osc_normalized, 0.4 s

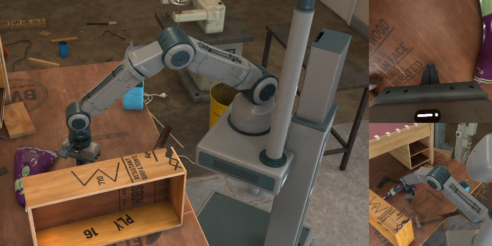R 453 461 14, 0 0 -100, 99 16 0, 0. Camera -343 1425 1137, 34 -73 -59, -89 -46 6

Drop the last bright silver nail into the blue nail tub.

[0.004, 0.006, 0.266, 0.000, 0.000, 0.000, 0.99]
